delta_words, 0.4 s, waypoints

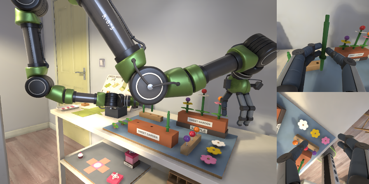R 344 168 536, 0 100 0, 9 0 -100, 79, tips 0 -49 146, 12 47 147, -12 47 147. L 82 185 901, 80 0 60, 60 0 -80, 8, tips 0 15 145, 12 -11 146, -12 -10 147. Camera 1114, 0 16 99, 100 -3 0

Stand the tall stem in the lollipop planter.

R right 0 open 1t500500500i500500500m500500500 L left 8 down 5 near 174 cw 19 close 8t500496499i500503499m500503498
